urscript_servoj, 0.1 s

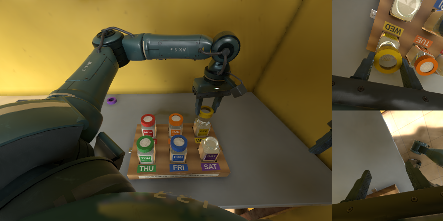R joints 113 39 -102 106 -72 88 128, 429 -145 168, 0 0 -100, -89 -45 0, 70. L joints 104 41 -93 105 -79 94 114, 440 161 155, 1 2 -100, -77 64 0, 51. Torso joints 288. Base. Head 40 41. Camera 94 54 444, 58 48 -66, 64 -77 0
servoj([1.9783, 0.6752, -1.7809, 1.8477, -1.2537, 1.5407, 2.2317]) # right
rq_move(93) # right
servoj([1.8135, 0.7188, -1.6224, 1.8375, -1.3855, 1.6354, 1.9933]) # left
rq_move(137) # left
set_torso([0.288])
set_base([0.000, 0.000, 0.0000])
set_head([0.6983, 0.7173])

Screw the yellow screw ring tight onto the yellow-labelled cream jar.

servoj([1.8079, 0.7237, -1.6159, 1.8422, -1.3908, 1.6312, 1.5762]) # left
rq_move(159) # left
set_base([0.000, 0.000, 0.0003])
